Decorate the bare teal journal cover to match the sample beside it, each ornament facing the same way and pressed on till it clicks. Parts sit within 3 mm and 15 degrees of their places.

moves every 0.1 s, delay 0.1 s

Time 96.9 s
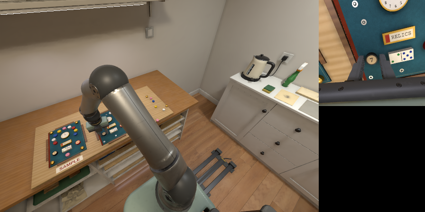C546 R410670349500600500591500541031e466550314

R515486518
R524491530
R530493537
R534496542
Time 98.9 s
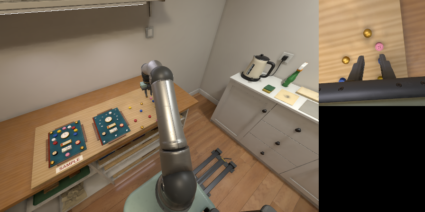C546 R479662433500600499592500540031e502571352

R503510504
hold
R499502500
hold
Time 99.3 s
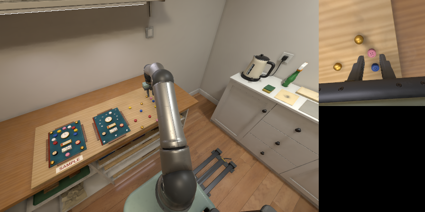C546 R482665436500600500592500540031e503575354

hold
hold
R500512500501501500500
R500522500501502500500
R500519499
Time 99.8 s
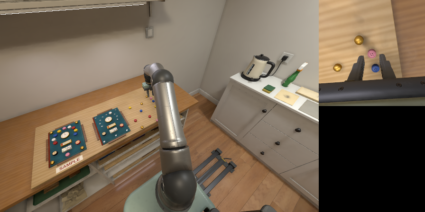C546 R482667436500600500592500539031e502575355

R500510499
R500505500
hold
hold
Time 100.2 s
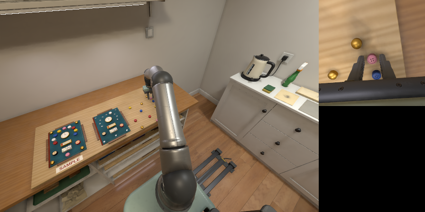C546 R482673436500600501593500538031e502578355

R501500500500500500469
hold
R500500500
hold
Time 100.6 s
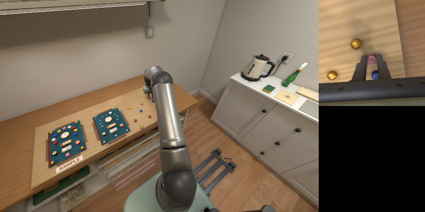C546 R482673436500600501593500538020e502578356

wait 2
R500486500
R499474498
R494478489
R488489479
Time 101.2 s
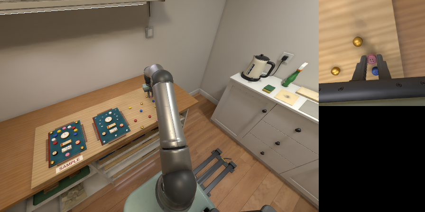C546 R482669436500600501593500538020e502575354

R480494467
R475495457
R471497451
R470499448
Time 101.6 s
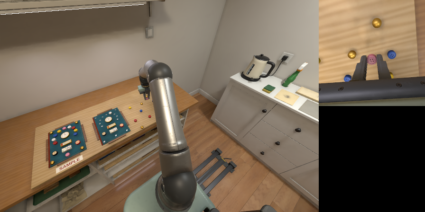C546 R473664422500600501593500538020e499562346

R470500448499501500500
R470500448
R470500448
R469500448
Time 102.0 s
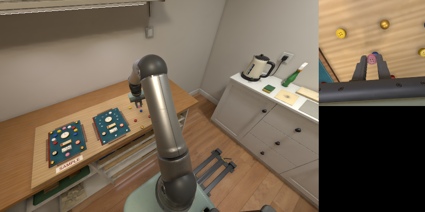C546 R460664399500600501593500537020e493551334

R469500448
R470500448e489487477
R470500448e489488478
R470500448e487490478
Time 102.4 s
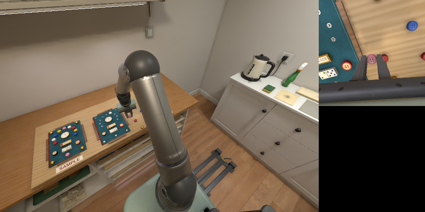C546 R448664378500600501593500537020e487544322

R470500450500501500500e487492478
R473501454e488495480
R479502463e489497485
R485503474e491499490
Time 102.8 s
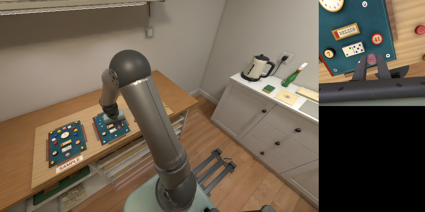C546 R433664353500600501593500536020e481540313

R492505487
R498506496
R500504500
hold
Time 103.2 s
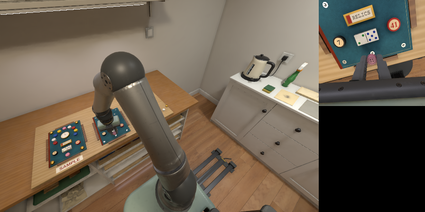C546 R429666346500600501593500536020e478540310

hold
hold
R501507501499500500500
R501514501
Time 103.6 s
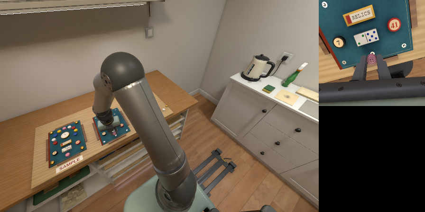C546 R429667346500600501593500536020e478541310

R501516501
R500513500
R500510500
R500507500
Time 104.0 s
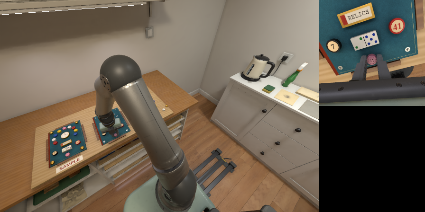C546 R429672347500600500593500536020e475544314

R500502500
R500497500
R500495500
hold
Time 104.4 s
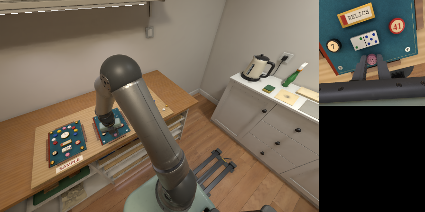C546 R429672346500600500593500536020e476543313

hold
hold
R500502500
R500504500500500500510
R500503500500500500506
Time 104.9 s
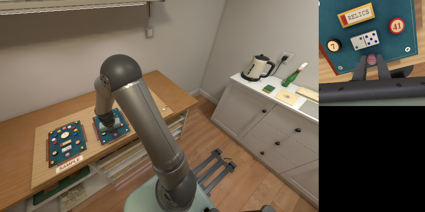C546 R429671346500600500593500536020e476543313

hold
hold
R500498500
R500488500
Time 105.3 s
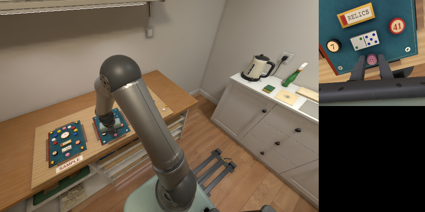C546 R429672346500600500593500536026e475543313

R501478502500500500506
R507479510
R513485521
R521490533500499500500
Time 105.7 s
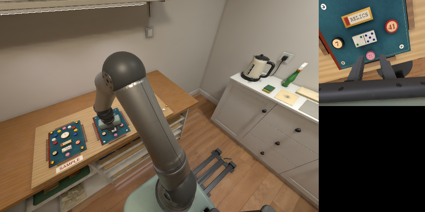C546 R430665348500600500593500536032e479540311

R528493542
R532497548
R532500550
R533501551500499500500
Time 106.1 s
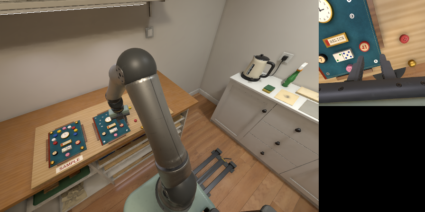C546 R442662366500600500593500537032e486541317

R533500551
R532500548
R529501545
R524503536
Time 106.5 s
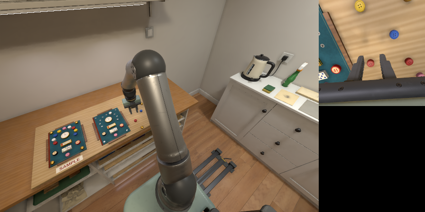C546 R457662388500600499593500538032e492546328

R517506525
R508509513
R502510504
R500506500
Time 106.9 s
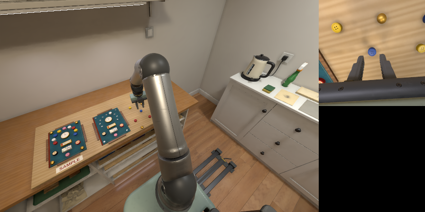C546 R464664400500600499593500538032e495551335

hold
R500500500
hold
R500502500
R500510500
